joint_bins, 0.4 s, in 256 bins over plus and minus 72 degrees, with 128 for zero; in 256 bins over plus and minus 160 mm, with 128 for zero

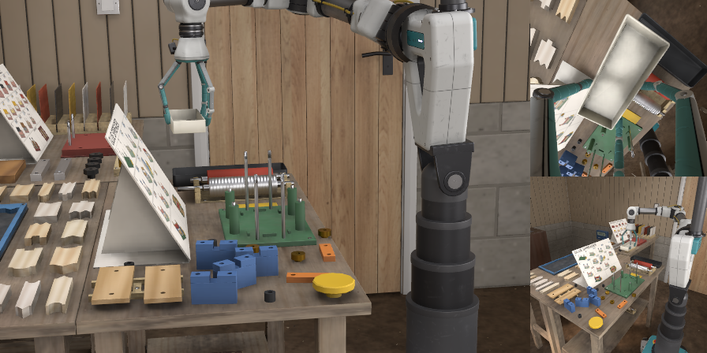R joints 122 64 -118 92 -78 88 22, 529 -361 207, 2 0 -100, -100 -5 -2, 95, tips 0 -61 199, 43 26 200, -43 26 199. Torso joints 331. Base. Camera 630 1811 588, -12 -96 -24, -99 13 -2

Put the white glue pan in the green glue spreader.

131 120 129 147 132 124 154 117 128 127 128 129 129 128 127 129 128 127 128 128 128
